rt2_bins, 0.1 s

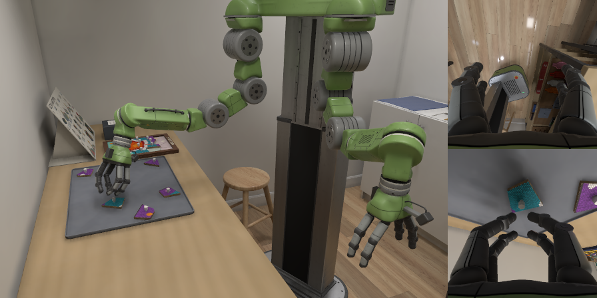R 605 -309 63, 48 14 -87, -28 96 0, 17, tips 18 -17 146, 18 16 146, -18 16 146, -18 -17 147. L 336 465 97, 0 0 -100, 93 -36 0, 126, tips 18 74 147, 18 -74 147, -18 -74 147, -18 74 147. Base. Camera 1050 674 601, -66 -66 -37, -71 71 -1

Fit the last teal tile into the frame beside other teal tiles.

0 128 128 123 128 128 128 220 128 128 128 128 128 128 128 128 128 128 128 128 128 128 128 128 128 128 0 128 128 128 128 128 128 128 128 128 128 128 128 128 128 128
